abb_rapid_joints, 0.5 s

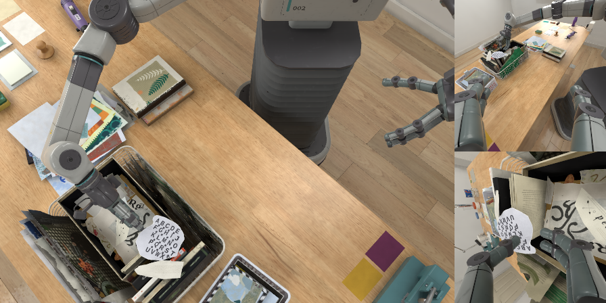R joints 74 67 -78 54 -46 62 -81, 679 -510 929, 45 54 -71, -46 -55 -70, 32, tips 0 -25 146, 12 24 147, -12 24 147. L joints 65 38 -32 98 -71 87 -140, 501 67 1191, -8 -84 -54, -98 16 -10, 126, tips 0 75 145, 12 -74 147, -12 -74 147. Torso joints 241. Camera 885 -278 1847, -40 0 -92, 0 100 0
T_ROB_R: MoveAbsJ [73.6,66.8,-78.2,53.6,-45.6,62.0,-81.4], vmax, fine, tool0;
T_ROB_R: g_MoveTo 31.6;
T_ROB_R: Set_thumb [0.0,-24.9,145.5];
T_ROB_R: Set_index [11.5,23.8,146.6];
T_ROB_R: Set_middle [-11.5,23.8,146.5];
T_ROB_L: MoveAbsJ [65.0,37.7,-32.4,97.6,-70.7,87.1,-140.3], vmax, fine, tool0;
T_ROB_L: g_MoveTo 126.1;
T_ROB_L: Set_thumb [0.0,75.2,145.4];
T_ROB_L: Set_index [11.5,-74.1,146.5];
T_ROB_L: Set_middle [-11.5,-74.1,146.5];
Set_torso [241.1];

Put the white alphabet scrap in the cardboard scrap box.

T_ROB_R: MoveAbsJ [72.8,64.7,-78.1,51.7,-45.2,61.4,-82.6], vmax, fine, tool0;
T_ROB_R: g_MoveTo 31.7;
T_ROB_R: Set_thumb [0.0,-25.0,145.5];
T_ROB_R: Set_index [11.5,23.9,146.5];
T_ROB_R: Set_middle [-11.5,24.0,146.5];
T_ROB_L: MoveAbsJ [65.0,37.7,-32.4,97.5,-70.7,87.1,-140.3], vmax, fine, tool0;
